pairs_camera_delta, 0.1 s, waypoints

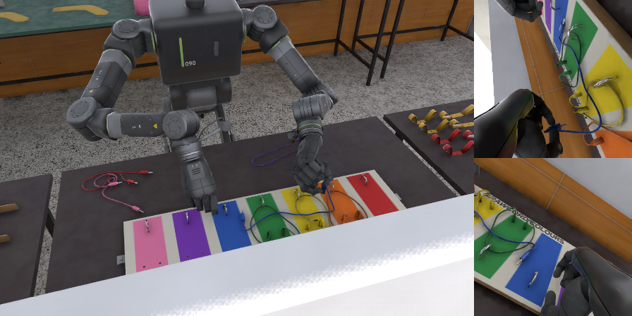R -63 122 934, 15 73 67, 26 62 -74, 13, tips 17 27 106, 17 67 108, 7 43 74, -10 40 66, -22 39 59. L 213 81 887, 57 80 -19, 76 -43 48, 1, tips 18 -34 106, 19 -55 108, 6 -45 63, -10 -43 56, -22 -42 51. Base. Camera 748, -1 -76 -65

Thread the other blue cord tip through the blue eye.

R: position x=-1 y=+0 z=-1 rotation rx=-0.2 ry=-0.5 rz=+0.5 grip=+1 thumb thumb_x=+0 thumb_y=+0 thumb_z=+0 index index_x=+0 index_y=-1 index_z=+0 middle middle_x=+0 middle_y=+0 middle_z=+0 ring ring_x=+0 ring_y=+0 ring_z=+0 little little_x=+0 little_y=+0 little_z=+0 | L: position x=+0 y=+0 z=+0 rotation rx=+0.3 ry=+0.0 rz=+0.1 grip=+1 thumb thumb_x=+1 thumb_y=-7 thumb_z=-3 index index_x=+1 index_y=+7 index_z=-4 middle middle_x=+0 middle_y=+0 middle_z=+0 ring ring_x=+0 ring_y=+0 ring_z=+0 little little_x=+1 little_y=+0 little_z=+0 | base forward=+0 left=+0 turn_left=+0.0
